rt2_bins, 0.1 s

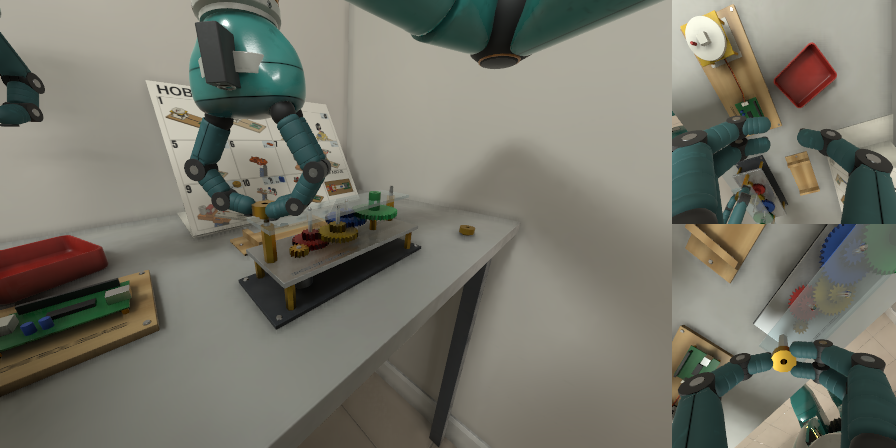R 395 -60 872, -1 -2 -100, -51 -86 2, 15, tips 0 -19 129, 12 14 131, -12 13 131. L 507 159 953, 0 0 -100, 100 -9 0, 26, tips 0 22 129, 12 -21 131, -12 -21 131. Base. Camera 179 -38 938, 86 -38 -34, -40 -91 0

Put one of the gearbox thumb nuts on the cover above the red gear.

0 128 128 128 128 128 128 214 128 125 129 128 131 128 128 131 128 128 128 128 128 128 128 202 128 128 128 128 128 128 128 128 128 128 128 128
